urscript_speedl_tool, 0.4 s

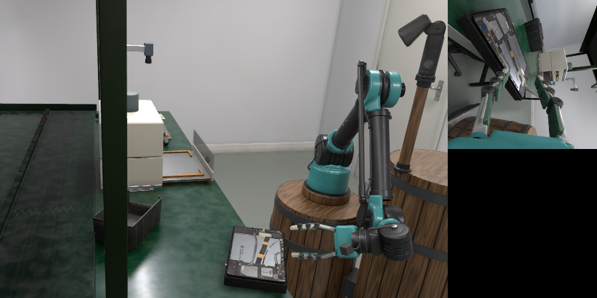R 257 598 950, -88 31 37, -8 -85 53, 60. Camera 680, 3 34 94, 100 -8 0

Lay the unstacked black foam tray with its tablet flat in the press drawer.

speedl(in_tool([-0.038, -0.070, -0.011, -0.28, 0.27, -0.58]), a=5)
rq_move(123)
